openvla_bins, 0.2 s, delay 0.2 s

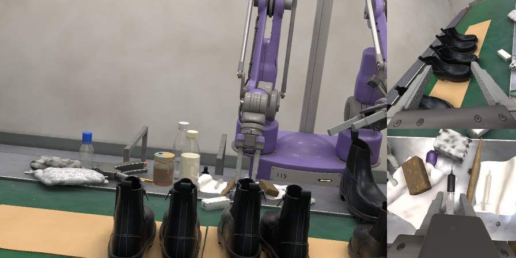R 152 155 1727, -15 96 -22, -98 -12 16, 34. L 371 -1 1445, -84 32 -44, -41 15 90, 80. Camera 1310, 8 -97 -23

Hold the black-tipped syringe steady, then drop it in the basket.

128 128 128 128 128 128 10 128 128 128 128 128 128 255
